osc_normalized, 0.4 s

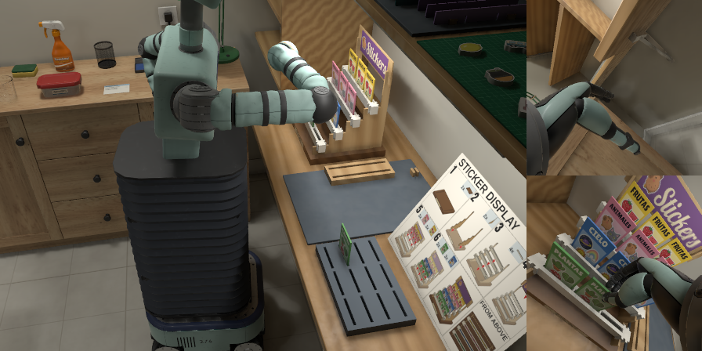R 396 97 1009, 3 4 -100, 99 14 3, 10, tips 12 28 105, 18 50 106, 4 50 105. L 66 376 729, 47 33 -82, -67 -48 -57, 81, tips 13 10 103, 18 -89 104, 3 -90 105. Base. Camera 172 -1349 1844, 4 79 -62, 100 -5 -1

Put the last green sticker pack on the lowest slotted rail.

[0.080, -0.274, 0.304, 0.000, 0.000, 0.000, 0.77, -0.001, 0.008, 0.000, 0.000, 0.000, 0.000, 0.000, 0.000, 0.000, 0.000, 0.002, -0.001, 0.000, 0.000, 0.000, -1.00, 0.000, 0.000, 0.000, 0.000, 0.000, 0.000, 0.000, 0.000, 0.000, 0.000, 0.000, 0.000]
